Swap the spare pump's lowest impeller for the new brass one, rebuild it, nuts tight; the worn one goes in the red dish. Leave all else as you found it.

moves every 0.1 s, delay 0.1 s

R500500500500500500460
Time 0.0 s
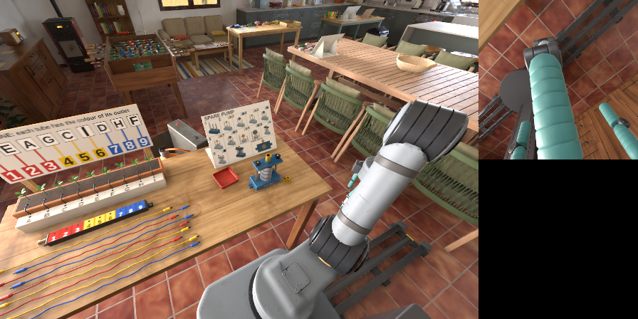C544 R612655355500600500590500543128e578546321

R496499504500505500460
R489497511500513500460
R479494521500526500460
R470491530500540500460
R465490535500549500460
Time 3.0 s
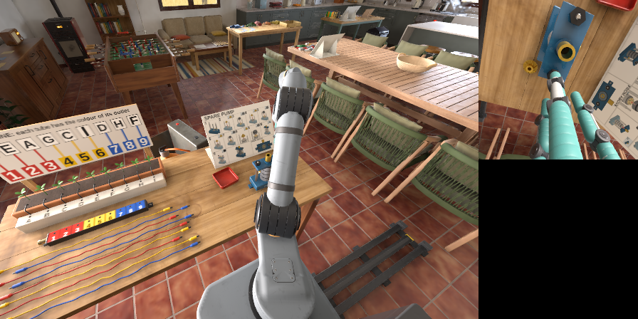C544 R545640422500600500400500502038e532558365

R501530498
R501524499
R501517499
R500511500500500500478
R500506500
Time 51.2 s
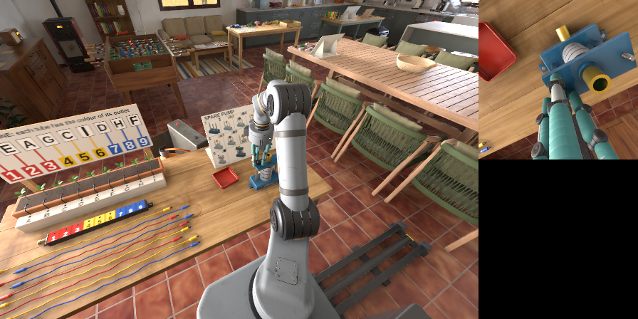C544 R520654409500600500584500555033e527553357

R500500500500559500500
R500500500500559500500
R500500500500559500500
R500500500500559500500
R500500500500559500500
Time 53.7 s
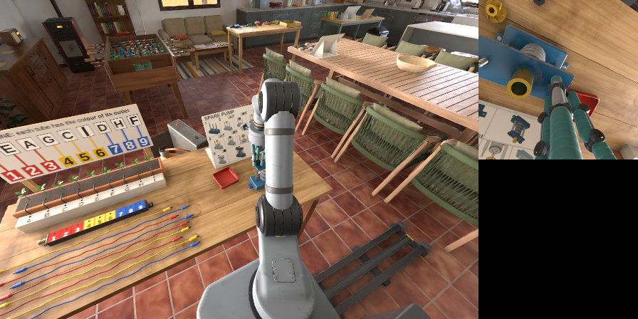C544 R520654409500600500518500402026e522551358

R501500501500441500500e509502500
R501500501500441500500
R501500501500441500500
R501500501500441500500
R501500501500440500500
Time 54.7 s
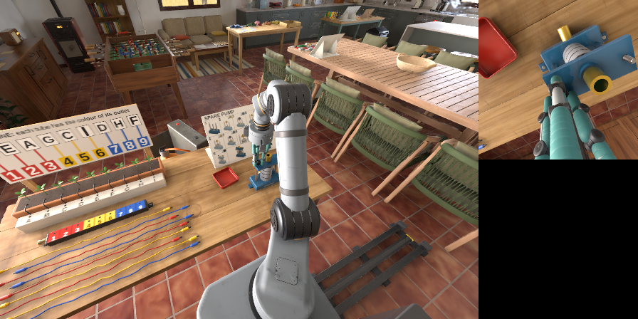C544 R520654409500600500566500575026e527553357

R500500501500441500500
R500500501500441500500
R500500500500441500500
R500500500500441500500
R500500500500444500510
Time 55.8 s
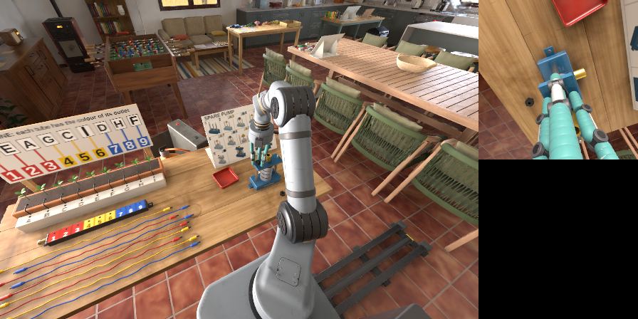C544 R520654409500600500427500568033e530554357

R500500500500550500500
R499500500500558500500
R500500499500558500500
R500500500500559500500e500500500
R500500500500559500500
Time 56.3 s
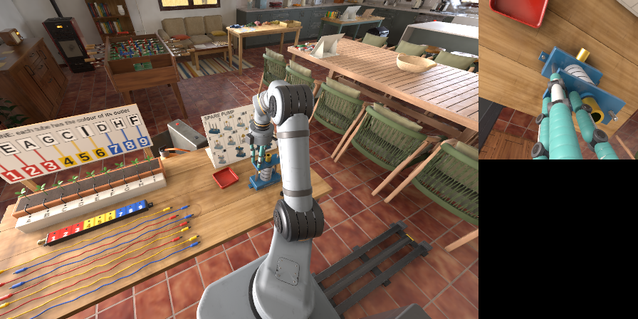C544 R520654409500600500499500600033e528553357

R500500500500559500500
R500500500500559500500
R499500500500559500500
R500500500500558500500
R501500500500559500500
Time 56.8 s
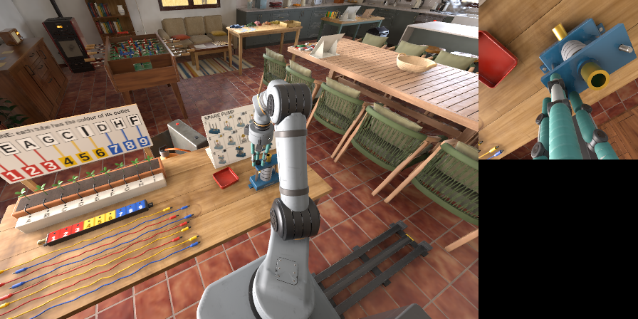C544 R520654409500600500590500545033e527553357

R500500500500559500500
R499500500500559500500
R500500500500559500500
R500500500500559500500
R500500500500558500500
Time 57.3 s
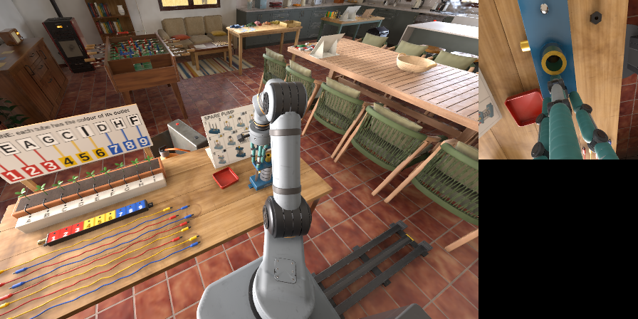C544 R520654409500600500579500439033e524552357

R500500500500558499500
R500500500500559499500
R500500500500559500500
R500500500500559500500e498500500
R500500500500559500500
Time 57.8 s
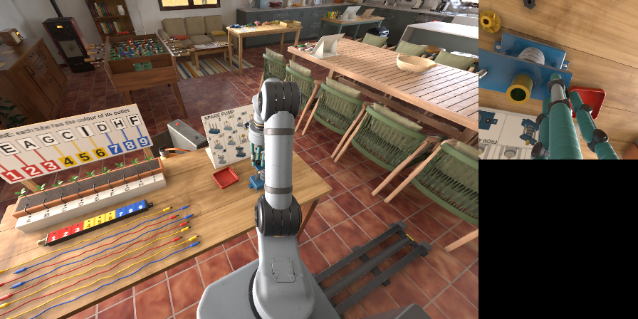C544 R521654409500600500480500402033e521551357

R500500500500558500500
R499500500500559500500
R499500500499555499489
R500500500499535499500
R501500500500510500500
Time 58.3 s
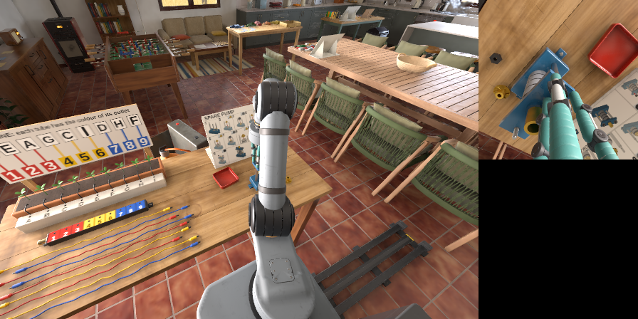C544 R520654409500600500404500473032e519552358

R501500501501479500500
R500500501501453500500
R500500501500442500500
R500500501500440500500
R500499501501441500500
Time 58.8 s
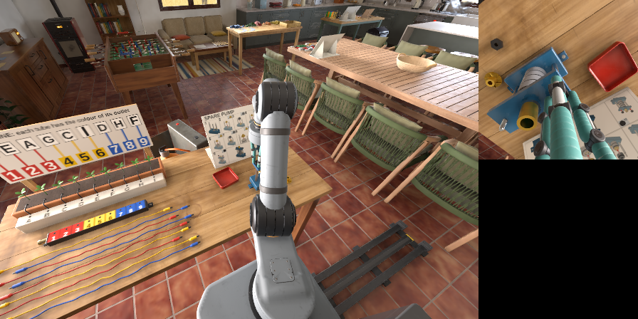C544 R520654409500600499426499433026e519552358

R500499501501441500500
R500499501500441500500
R500499501500441500500
R500500501500441501500
R500500501500440501500
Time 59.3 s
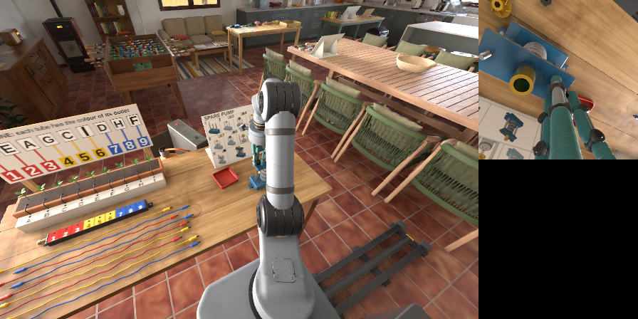C544 R520654409501600500528499404026e522552358

R500500500500440501500
R500500500500441500500
R500500500500441500500e509502499
R500500500500441501500
R500500500500441501500
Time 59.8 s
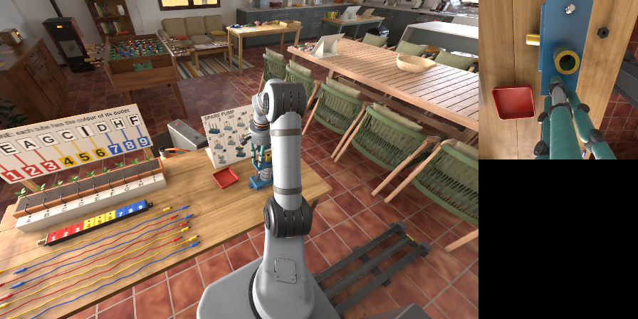C544 R521654409501600500599499484026e526552357

R500500500500441500500
R500500500500441500500
R500500500500441500500
R500500500500441500500
R500499500500441500500
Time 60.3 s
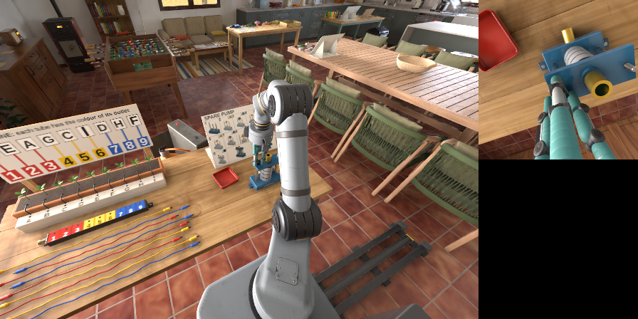C544 R520654409500600500557500582026e528553357

R500499500500440500500
R501498500500440500500
R501498500500441500500
R500498500501445500500
R500499500501466500500
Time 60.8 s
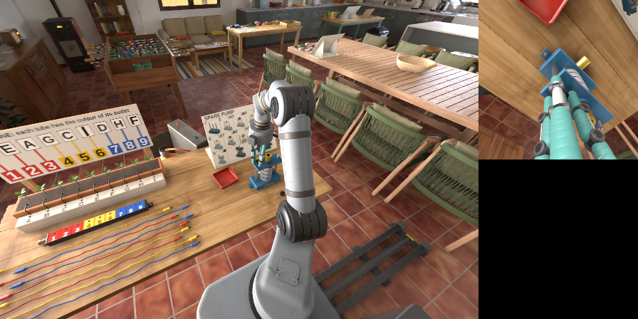C544 R520653409500600500451500587026e530554357

R500500500500488500500
R500500500
hold
R500499500
R500493500
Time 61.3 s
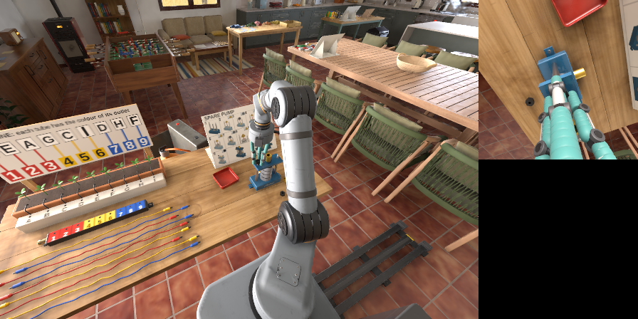C544 R520653409500600500427500568026e530554356

R500486499
R502484497500501500500
R504486493500503500500
R509490482500508500500
R513495472500512500500
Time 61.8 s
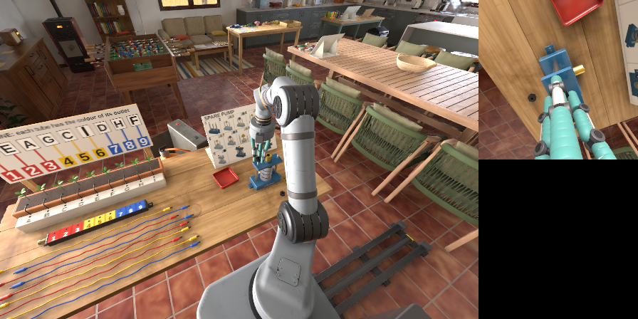C544 R521647408500600501428499570026e531551353

R516505466499514500500
R516517465499515500500
R514530470499515500500
R512538474499515500500
R509544480499515500500
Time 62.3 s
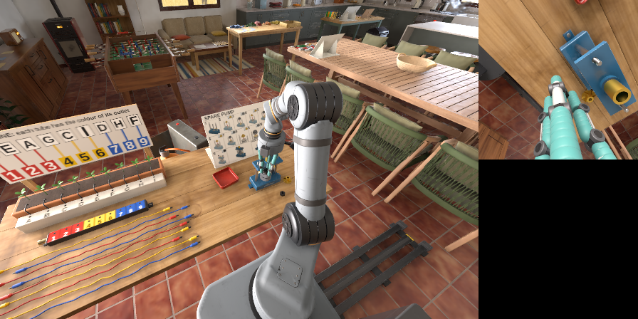C544 R529653391500600501449499586026e536546342

R506546485500515500500
R505548490500515500500
R504547494500515500500
R502541496500514500500e499523525
R501534498501513500500
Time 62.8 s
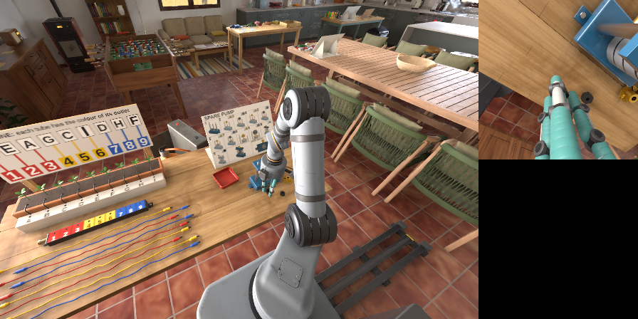C544 R532678383500600499476501597026e536554354

R500525499501508500500
R500517500501504500500
R499512501
R500508500
R500505500
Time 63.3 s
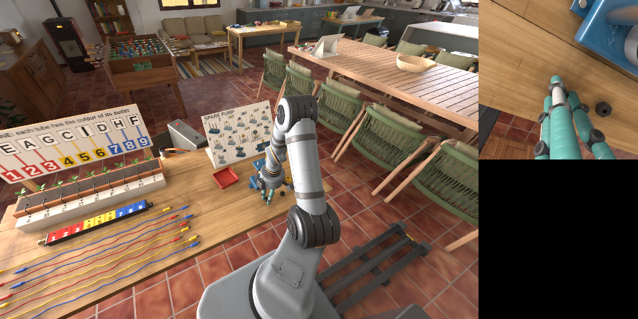C544 R533692383500600500489500599026e535562362

R500504500
hold
hold
R500501500500500500510
R500501500500500500507
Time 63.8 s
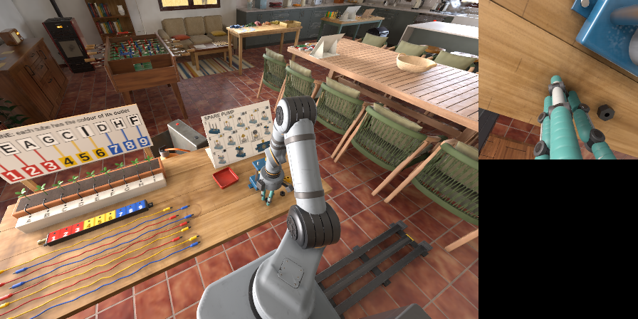C544 R532693383500600500489500599026e535564364

hold
hold
R500498500500500500504
R500491500
R500481500500500500509
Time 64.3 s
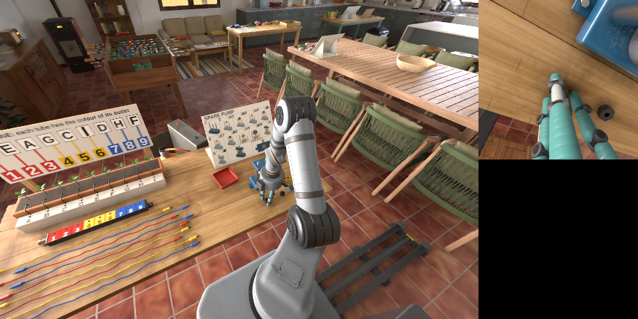C544 R532693383500600500489500599034e535564363

R500468501500502500500
R500457501500505500500
R500450503499510500500
R500447507499514500500
R500447511499515500500
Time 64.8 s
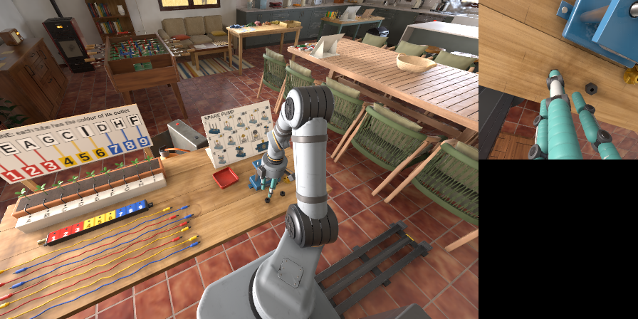C544 R532671384500600501500499600042e537551351

R500448515499516500500
R500450520499516500500
R500453526499516500500
R501459533500516500500
R501467539500516499500
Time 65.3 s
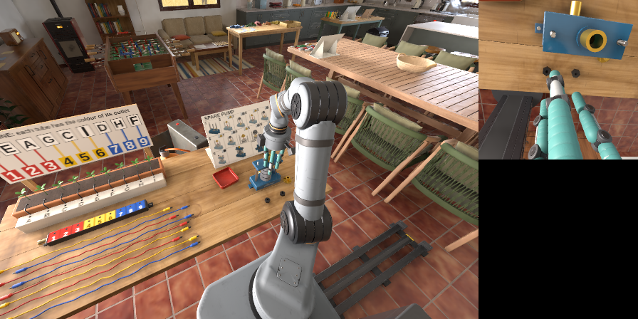C544 R533644395499600500529500596042e537545341

R500481540499516499500
R500495538500515500500
R500510530501513500500
R501521520501511500500
R500529511
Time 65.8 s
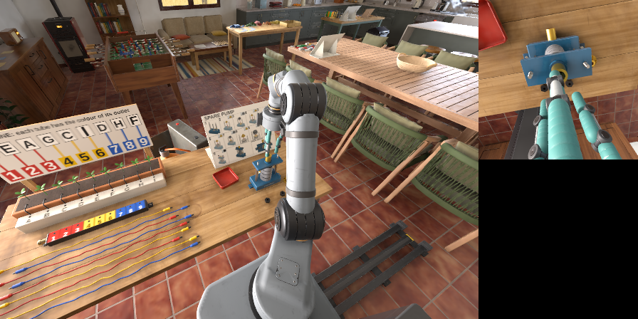C545 R533640413500600500554500584042e535551354

R501532505501502499500
R501525501
R500516500501500500471
R500509500
R500504500
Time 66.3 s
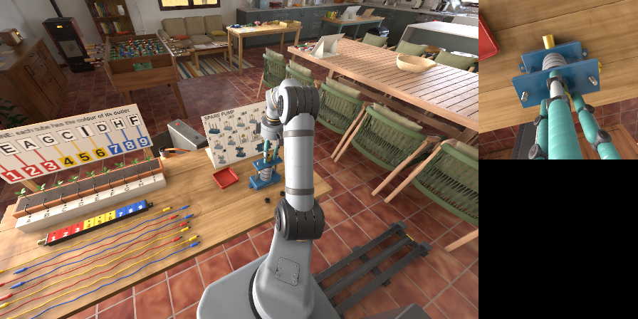C544 R533652415500600500556500583038e534555360

hold
R500501499
hold
hold
R500492499
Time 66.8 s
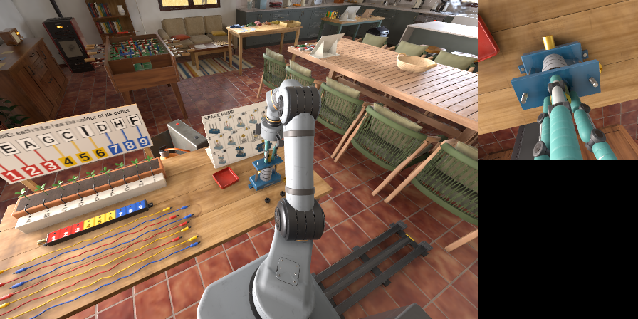C544 R533653415500600501556499583028e534556360

R500483499
R500473500
R498470498
R492470492
R482475485
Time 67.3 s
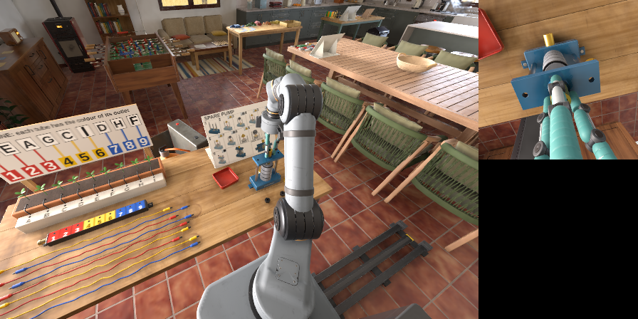C545 R532643414500600500556499583028e534553357

R471480476
R462485469
R459492465499500500500
R459500464e488491478
R461510466
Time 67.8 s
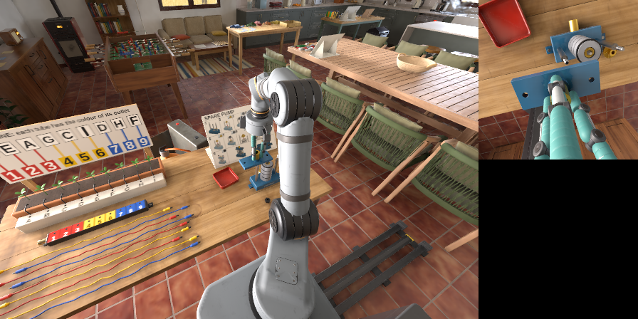C544 R515636399501600501556499583028e527545345

R463518468
R466527471
R470535475
R477541480
R483545484
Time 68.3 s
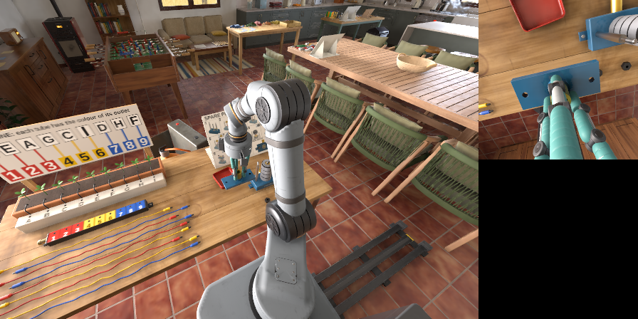C544 R496651384501600501557499582028e519544339

R487547488
R491548491
R495545495
R498539497
R500530498
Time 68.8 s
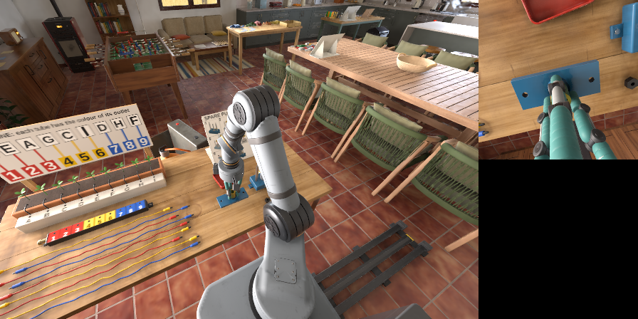C545 R490678379500600500556500583028e507552351

R500521499
R500512500
R500507500
R501504500
R501502500
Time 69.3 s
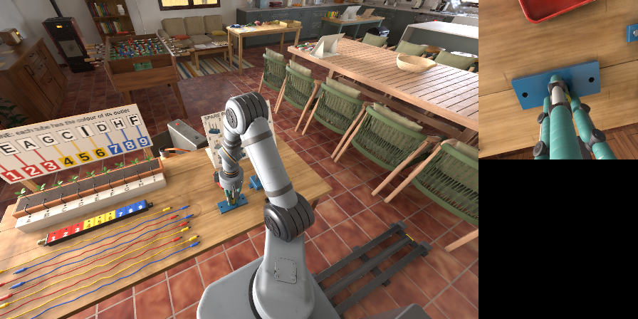C545 R490688379500600500556500583028e502559358

R500500500
hold
hold
R500498500
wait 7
R500500500500500500510
R500500500500500500507
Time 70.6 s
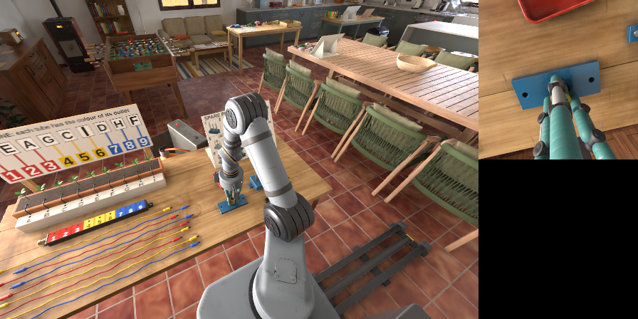C545 R490688379500600500556500583028e502560359

hold
hold
R500498499500500500508
R500492499
R501483500500500500535
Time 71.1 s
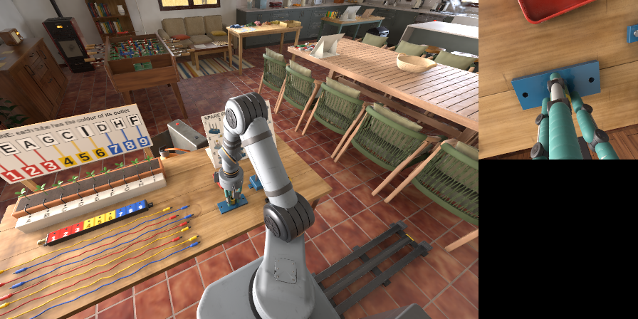C544 R490688379500600500556500583036e502560359

R501470501
R502459501
R506453505
R512452510
R519455516
